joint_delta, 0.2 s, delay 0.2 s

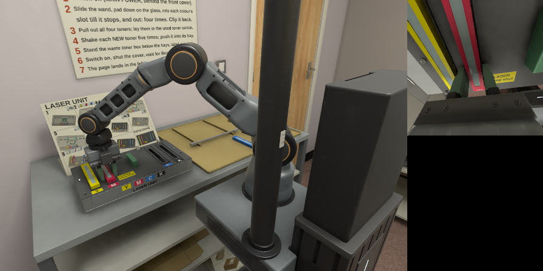R joints -46 40 85 0 55 46, 425 378 77, 0 0 -100, 1 -100 0, 30. Torso joints 496. Base. Camera -308 491 495, 75 -52 -40, -59 -81 -4

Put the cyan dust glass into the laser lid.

R502483501500516498508 B500500500
